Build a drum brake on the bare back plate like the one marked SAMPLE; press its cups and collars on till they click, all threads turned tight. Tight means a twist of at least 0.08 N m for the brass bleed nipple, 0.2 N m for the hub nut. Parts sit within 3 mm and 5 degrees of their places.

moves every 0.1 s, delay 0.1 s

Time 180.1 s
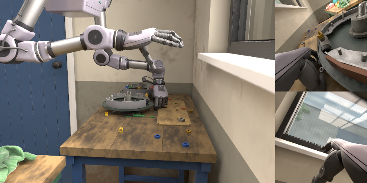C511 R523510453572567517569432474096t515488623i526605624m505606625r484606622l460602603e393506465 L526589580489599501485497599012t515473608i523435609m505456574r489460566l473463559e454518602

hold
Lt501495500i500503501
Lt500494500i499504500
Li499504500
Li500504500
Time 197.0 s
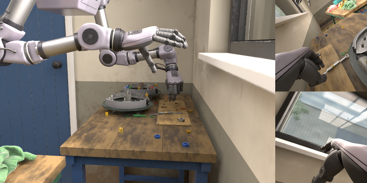C511 R523510431572567518569432475096t515488623i526605624m505606625r484606622l460602603e393506440 L542568555499600500489500599022t515472624i522435625m505435625r489460566l473462560e463517578

hold
hold
hold
hold
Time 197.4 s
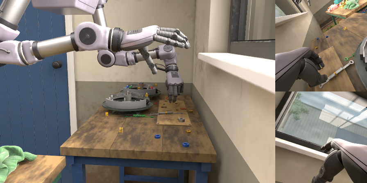C511 R523510428572567518569432475096t515488623i526605624m505606625r484606622l460602603e393506438 L542568553499600501489499599023t515472624i522434625m505435625r489460566l473462560e463517576

hold
hold
hold
hold
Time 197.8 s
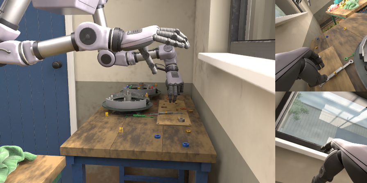C511 R523510428572567518569432475096t515488623i526605624m505606625r484606622l460602603e393506438 L542568553499600501489499599023t515472624i522434625m505435625r489460566l473462560e463517576

L500522500500496500500
L499541501500493499500
L498543500
L499527500
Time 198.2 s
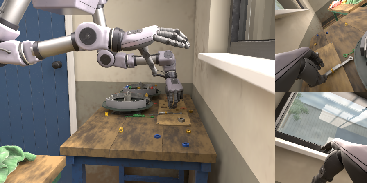C511 R523510428572567518569432475096t515488623i526605624m505606625r484606622l460602603e393506438 L542578553499600500483500599023t515472624i522434625m505435625r489460566l473462560e462517574

L501513501
hold
hold
hold
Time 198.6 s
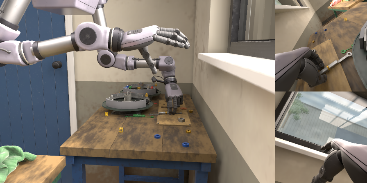C511 R523510428572567518569432475096t515488623i526605624m505606625r484606622l460602603e393506438 L542583553500600500483500599023t515472624i522434625m505435625r489460566l473462560e463518573

Lt500498500i500501500m500501500
Lt500495500i500504500m500504500
hold
Lt500496500i500504500m500504500
Lt500496500i500504500m500504500
Lt500496500i500505500m500504500
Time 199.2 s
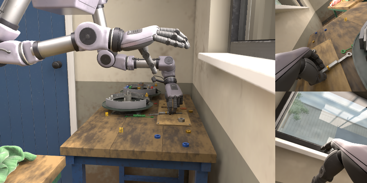C511 R523510428572567518569432475096t515488623i526605624m505606625r484606622l460602603e393506438 L542583553500600500483500599013t515467624i522439625m505439625r489460566l473462560e463518573

Lt500496500i500505500m500505500
Lt500499500i500501500m500501500
Lt501491497i500503498m500503498r500500499l500500499
Lt502483494i499507497m500506496r500500497l500500497
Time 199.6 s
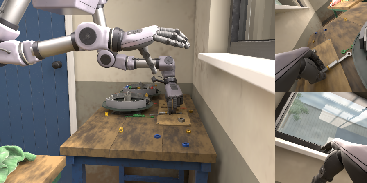C511 R523510428572567518569432475096t515488623i526605624m505606625r484606622l460602603e393506438 L542583553500600500483500599010t515466625i521442626m505442626r489460566l473462560e463518573

L500498500500499500500t503478491i499510496m500510495
L499486500500498500500t502480492r500500497l500500497
L498471501500495500500i499511496r500500497
L491460506500486500500r500500497l500500498
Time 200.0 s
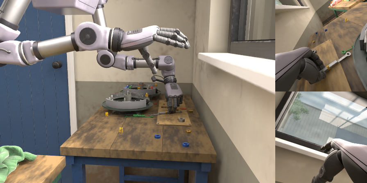C511 R523510428572567518569432475096t515488623i526605624m505606625r484606622l460602603e393506438 L542581553500600500482500598007t515463624i521441625m505442625r489460563l473462557e462518573

L482456511500476500500r500500497l500500498
L471460517500470500500
L464467521499469500500r500499497l500499498
L458475525499469500500
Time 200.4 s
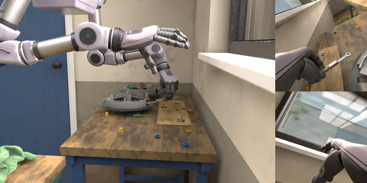C511 R523510428572567519569432475096t515488623i526605624m505606625r484606622l460602603e393506438 L533563558500600501449499586007t515463624i521441625m505442625r489460559l473462554e440513588

L454482527500469500500
L453491527500468500500r500499499l500499498
L455497525499469500500
L460504523499470500500
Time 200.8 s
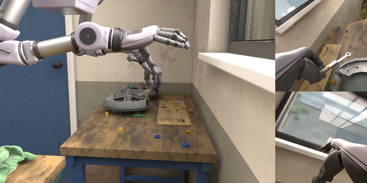C511 R523510428572567519569432475096t515488623i526605624m505606625r484606622l460602603e393506438 L515556569500600500417500556007t515463624i521441625m505442625r488459557l472461552e415497602

L465510521500470500500r500499499l500499499
L475518514500472500500
L485523508501477500500
L493517504501486500500
